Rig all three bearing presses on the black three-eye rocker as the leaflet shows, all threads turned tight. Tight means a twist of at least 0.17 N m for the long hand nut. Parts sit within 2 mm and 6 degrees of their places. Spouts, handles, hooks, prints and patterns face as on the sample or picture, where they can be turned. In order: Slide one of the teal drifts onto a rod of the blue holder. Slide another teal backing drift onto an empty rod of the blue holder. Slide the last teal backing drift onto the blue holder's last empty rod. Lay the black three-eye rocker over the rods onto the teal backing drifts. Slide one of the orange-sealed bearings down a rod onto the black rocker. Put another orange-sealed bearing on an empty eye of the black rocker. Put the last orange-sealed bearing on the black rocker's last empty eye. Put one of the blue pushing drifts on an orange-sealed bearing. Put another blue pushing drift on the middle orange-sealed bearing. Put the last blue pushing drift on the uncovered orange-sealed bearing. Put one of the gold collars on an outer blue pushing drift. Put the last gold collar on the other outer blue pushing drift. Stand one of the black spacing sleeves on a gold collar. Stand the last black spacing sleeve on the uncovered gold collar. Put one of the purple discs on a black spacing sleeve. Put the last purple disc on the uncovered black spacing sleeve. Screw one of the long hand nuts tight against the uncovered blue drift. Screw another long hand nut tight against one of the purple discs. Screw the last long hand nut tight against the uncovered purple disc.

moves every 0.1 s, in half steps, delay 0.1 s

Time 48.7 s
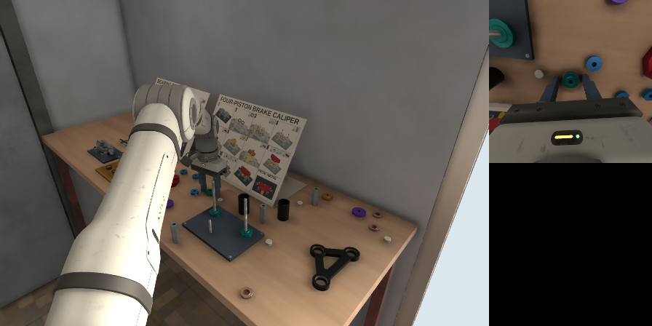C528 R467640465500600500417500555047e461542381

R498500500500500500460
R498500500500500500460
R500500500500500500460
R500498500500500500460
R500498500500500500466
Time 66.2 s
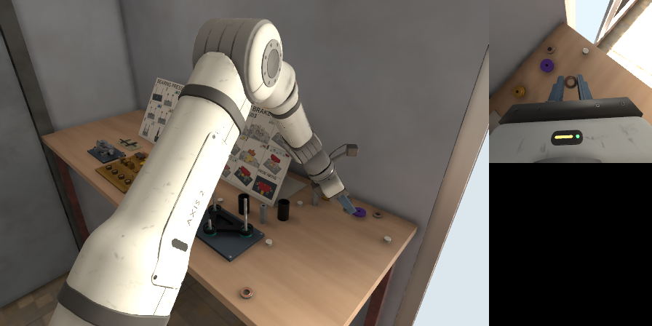C528 R563621417561579501502500400025e494516355

R386466493
R386464493
R386464493
R388462491
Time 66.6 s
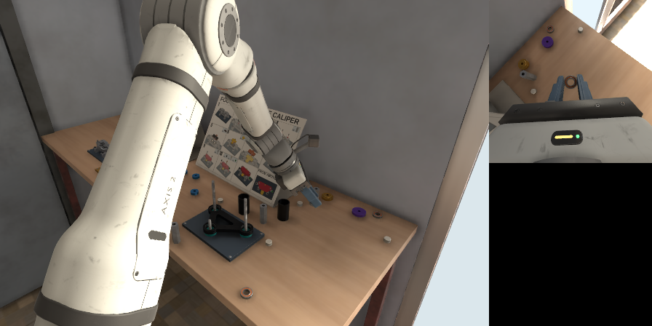C528 R542615415561579501502500400025e480506351

R388462491
R386464493
R386468493
R392476492
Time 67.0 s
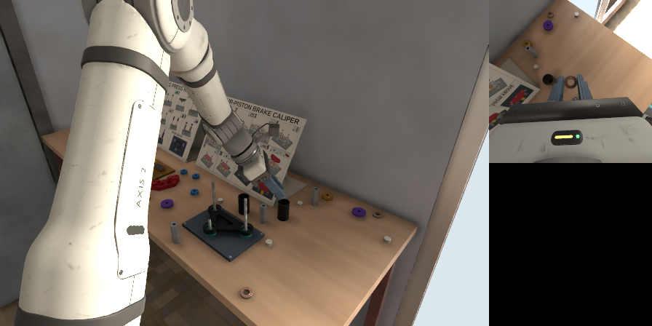C528 R516606414561579501502500400025e468499345

R404486494
R432500497
R460512499
R484514499
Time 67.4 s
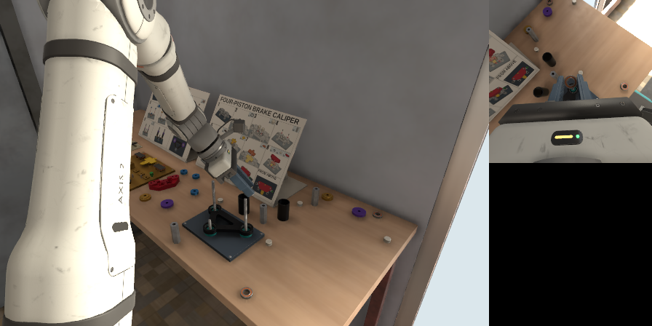C528 R499604412561579501501500400025e459496342

hold
hold
hold
R500514500
R498530500
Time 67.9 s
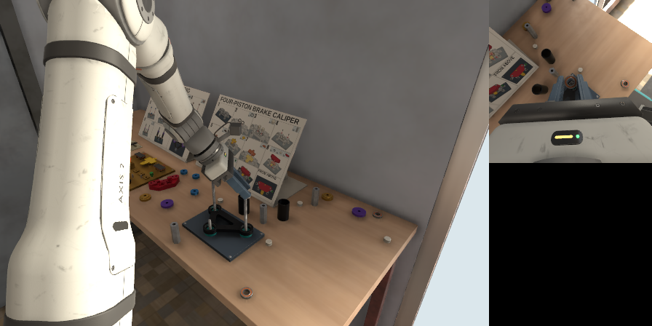C528 R498605412561580500501500400025e458497343

R498552500
R498568500
R500578500
R500578500
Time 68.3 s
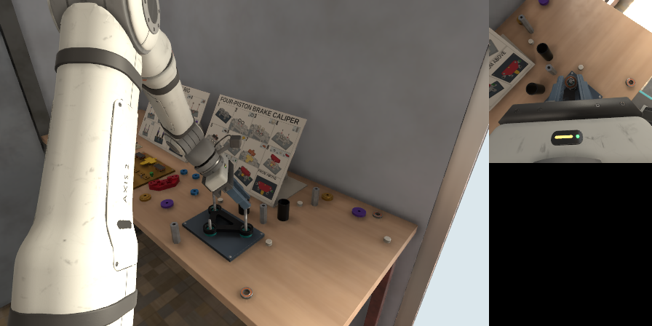C528 R498615412561579500501499400025e458501349

R500564500
R500548500
R500530500
R500518500
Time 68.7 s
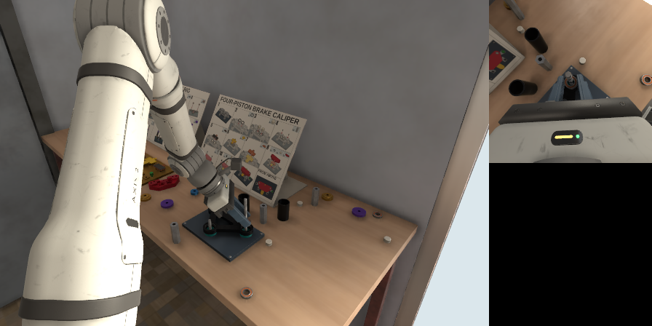C528 R498628413561579501501500400025e459508357

R500506500
hold
hold
R498502498
hold
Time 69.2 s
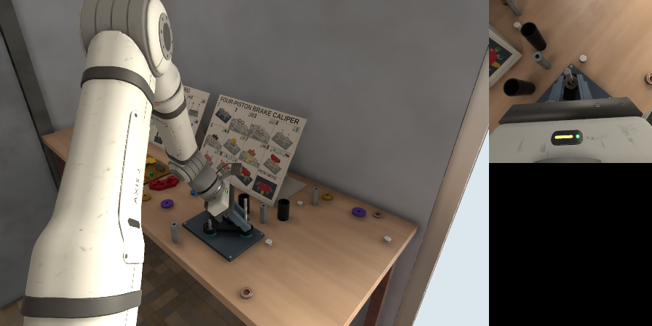C528 R498631413561579501501500400025e459509358

hold
R500500498
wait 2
R502500500
R502500502
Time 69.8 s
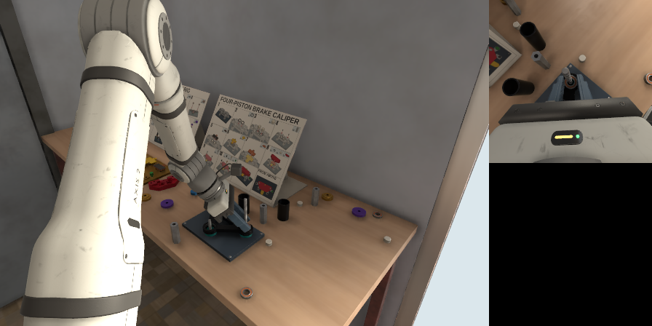C528 R497631412561579501502500400025e459509358

hold
hold
hold
R500500500500498500510
R500500500500500500509
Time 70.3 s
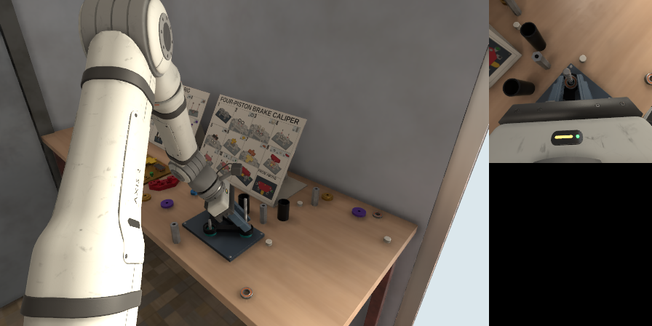C528 R498631413561579501501500400025e459509358

R500500500500500500500
hold
R500496500
R500488500
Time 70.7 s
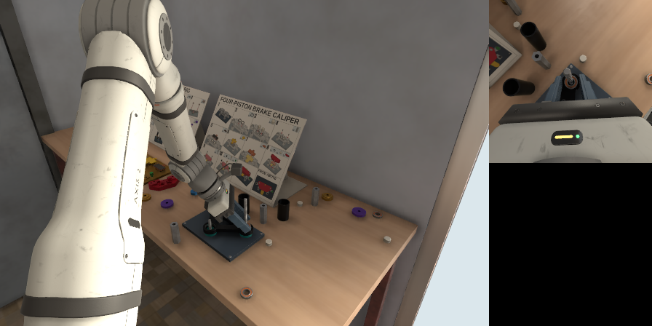C528 R498631413561579501502500400034e459509358

R502486498
R506490499
R506496499
hold
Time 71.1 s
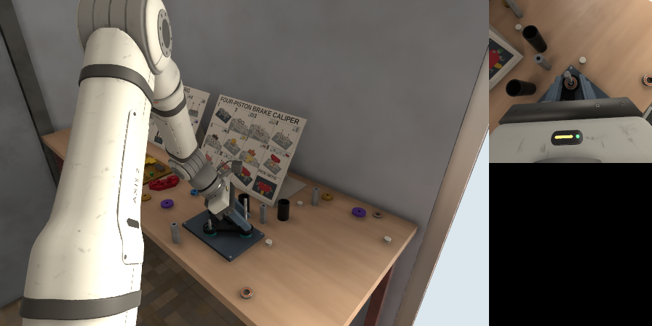C528 R498629412561579501502500400034e459508357

hold
R500498500500500500481
hold
R500500500
hold
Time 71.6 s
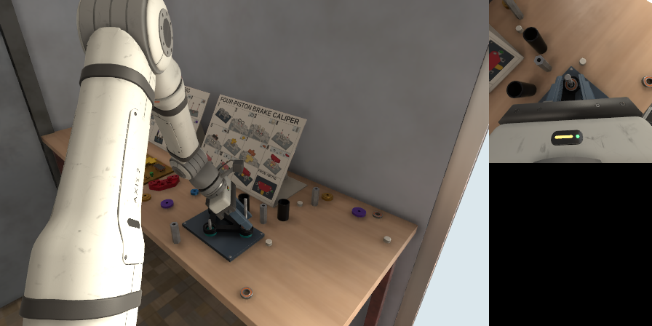C528 R499629413561579501502500400026e459508357

hold
hold
R500502500
R500508500
R502514500
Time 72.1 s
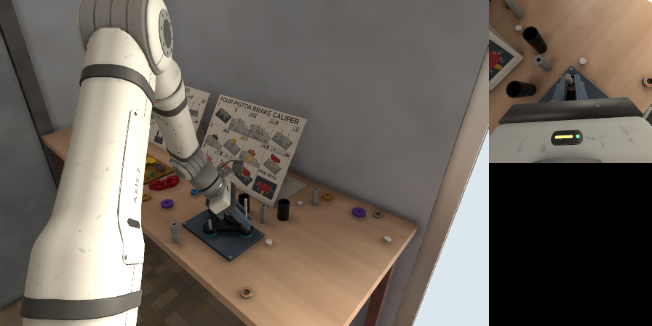C528 R499629412561579501502500400015e459508357

R502516500
R502520498
R504526499
R504528499
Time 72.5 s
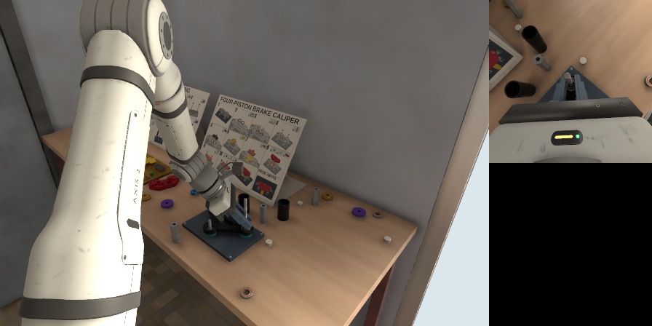C528 R499630413561579501502500400015e459509358

hold
hold
R502510498
R500490500
R500470500
